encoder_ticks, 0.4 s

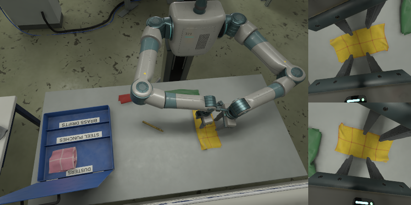R joints 91 20 -98 104 89 -78 -13, 561 -8 962, 1 8 -100, 99 11 2, 54. L joints 88 31 -93 103 90 -81 -25, 586 94 963, -2 -11 -99, -99 12 1, 52. Torso joints 750. Base. Camera 939 -376 2045, -45 8 -89, 12 99 4
3083,2278,933,3229,3059,1165,1900,54,3044,2400,989,3224,3068,1130,1767,52,750,0,0,2048

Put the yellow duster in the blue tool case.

3082,2281,933,3199,3070,1169,1942,54,3039,2394,992,3254,3044,1121,1883,52,751,0,0,2048
